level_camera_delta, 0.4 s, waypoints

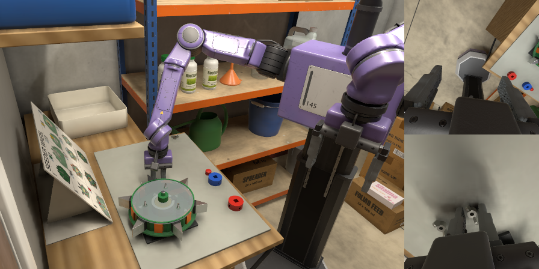R -109 743 880, 0 100 0, 98 0 18, 23. L 282 348 467, 0 100 0, -79 0 61, 94. Base. Camera 770, 4 52 85, 100 -7 0

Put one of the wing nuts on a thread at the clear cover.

R500497500500502500477 L500500500 B500500500
